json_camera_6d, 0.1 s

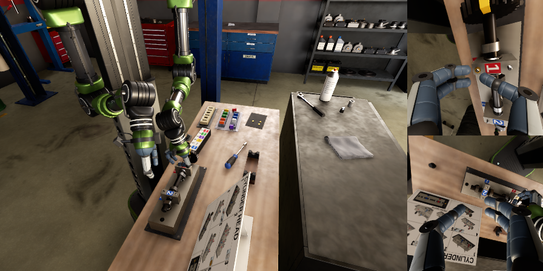R -167 103 667, 3 78 62, -14 -61 78, 35, tips 0 -27 146, 12 25 147, -12 25 147. L -120 125 929, -20 67 72, 81 52 -25, 13, tips 0 16 129, 12 -15 131, -12 -14 130. Base. Camera 1599, -2 -79 -62
{"right": {"position": [-0.167, 0.103, 0.667], "rotation": [-0.990, 0.104, -0.090, -0.135, -0.612, 0.779], "gripper": 0.035, "thumb": [0.000, -0.027, 0.146], "index": [0.012, 0.025, 0.147], "middle": [-0.012, 0.025, 0.147]}, "left": {"position": [-0.120, 0.125, 0.929], "rotation": [0.545, -0.532, 0.648, 0.814, 0.523, -0.254], "gripper": 0.013, "thumb": [0.000, 0.016, 0.129], "index": [0.012, -0.015, 0.131], "middle": [-0.012, -0.014, 0.130]}, "base": [0.000, 0.000, 0.000]}

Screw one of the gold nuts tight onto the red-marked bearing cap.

{"right": {"position": [-0.167, 0.103, 0.667], "rotation": [-0.990, 0.105, -0.089, -0.135, -0.612, 0.779], "gripper": 0.035, "thumb": [0.000, -0.027, 0.146], "index": [0.012, 0.025, 0.147], "middle": [-0.012, 0.025, 0.147]}, "left": {"position": [-0.116, 0.127, 0.927], "rotation": [-0.043, -0.621, 0.783, 0.969, 0.163, 0.183], "gripper": 0.013, "thumb": [0.000, 0.016, 0.130], "index": [0.012, -0.016, 0.131], "middle": [-0.012, -0.014, 0.130]}, "base": [0.000, 0.000, 0.000]}
